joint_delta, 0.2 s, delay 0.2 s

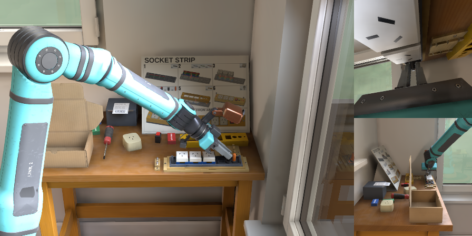R joints 11 10 119 -71 29 97, 761 -234 48, 48 -55 -68, 75 66 0, 14. Base. Camera -410 -989 918, 68 57 -47, 64 -77 0

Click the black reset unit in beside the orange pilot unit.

R501510505483494521487 B500500500
